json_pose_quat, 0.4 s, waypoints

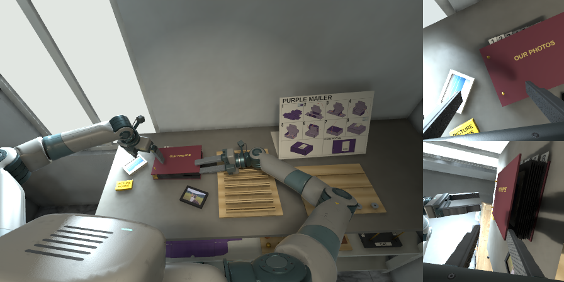R 622 -111 87, 13 97 -20, -3 -20 -98, 53. L 694 116 113, 23 -10 -97, -39 -92 0, 128. Base. Camera 19 -142 907, 67 -3 -74, -12 -99 -6
{"right": {"position": [0.622, -0.111, 0.087], "rotation": [0.631, -0.773, 0.055, -0.041], "gripper": 0.053}, "left": {"position": [0.694, 0.116, 0.113], "rotation": [0.025, 0.972, -0.199, 0.121], "gripper": 0.128}, "base": [0.000, 0.000, 0.000]}

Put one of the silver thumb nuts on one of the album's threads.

{"right": {"position": [0.617, -0.138, 0.132], "rotation": [0.600, -0.798, 0.037, -0.040], "gripper": 0.057}}
